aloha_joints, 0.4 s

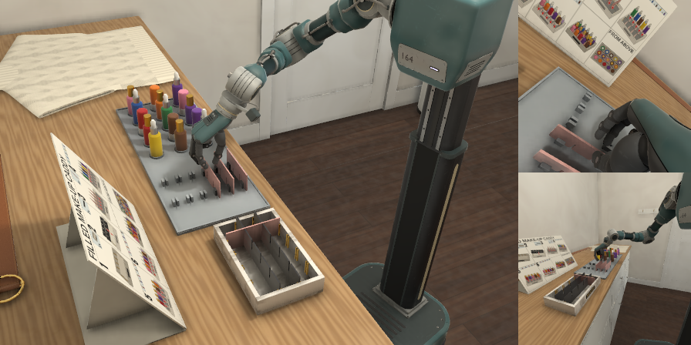R joints 5 52 -17 113 25 -71 47, 491 -304 83, -1 0 -100, 97 -26 0, 14, tips 15 32 124, 24 62 126, 6 61 125, -10 40 66, -21 39 59. Torso joints 818. Base. Camera 1141 661 913, -52 -61 -60, -77 64 2
[0.094, 0.901, -0.301, 1.981, 0.428, -1.234, 0.820, 0.15, 0.015, 0.032, 0.124, 0.024, 0.062, 0.126, 0.006, 0.061, 0.125, -0.010, 0.040, 0.066, -0.021, 0.039, 0.059, 0.818, 0.000, 0.000, 0.000]

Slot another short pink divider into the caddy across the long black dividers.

[0.069, 0.872, -0.320, 1.933, 0.385, -1.175, 0.818, 0.06, 0.015, 0.037, 0.124, 0.024, 0.056, 0.126, 0.006, 0.056, 0.125, -0.010, 0.040, 0.066, -0.021, 0.040, 0.059, 0.818, 0.000, 0.000, 0.000]
